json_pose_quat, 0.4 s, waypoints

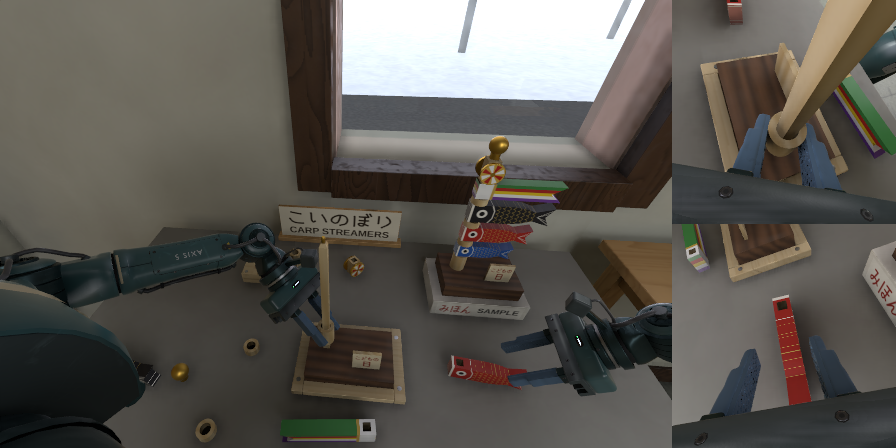R 477 -122 72, -18 71 -69, 97 24 0, 48. L 388 192 79, -12 -74 -66, -99 16 1, 28. Base. Camera 107 37 594, 70 34 -63, 43 -90 0
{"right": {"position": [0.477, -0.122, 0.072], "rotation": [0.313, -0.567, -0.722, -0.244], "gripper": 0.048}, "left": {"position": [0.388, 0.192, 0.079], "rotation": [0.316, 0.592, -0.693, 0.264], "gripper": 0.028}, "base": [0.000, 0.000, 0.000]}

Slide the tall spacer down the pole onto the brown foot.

{"left": {"position": [0.388, 0.192, 0.053], "rotation": [0.314, 0.593, -0.693, 0.264], "gripper": 0.000}}
